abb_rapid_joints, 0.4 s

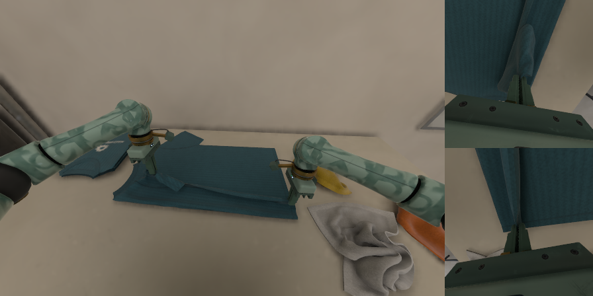R joints 77 39 -78 94 120 -116 0, 476 -197 863, -18 0 -98, 98 5 -17, 3. L joints 76 51 -64 94 128 -130 0, 496 306 932, -12 -1 -99, -99 -4 12, 3. Torso joints 296. Base. Head 7 40. Camera 167 10 1341, 76 9 -64, 12 -99 0
T_ROB_R: MoveAbsJ [76.7,38.7,-78.1,94.4,119.8,-116.3,0.5], vmax, fine, tool0;
T_ROB_R: g_MoveTo 3.1;
T_ROB_L: MoveAbsJ [76.4,50.9,-64.3,94.3,128.5,-130.0,-0.2], vmax, fine, tool0;
T_ROB_L: g_MoveTo 3.4;
Set_torso [295.9];
Set_base [0.0,0.0,0.0];
Set_head [7.0,40.0];

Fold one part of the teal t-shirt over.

T_ROB_R: MoveAbsJ [76.3,42.8,-77.1,103.7,115.1,-113.7,3.9], vmax, fine, tool0;
T_ROB_R: g_MoveTo 0.5;
T_ROB_L: MoveAbsJ [77.1,60.1,-64.0,111.6,130.3,-127.0,6.7], vmax, fine, tool0;
T_ROB_L: g_MoveTo 0.5;
Set_head [7.1,40.0];
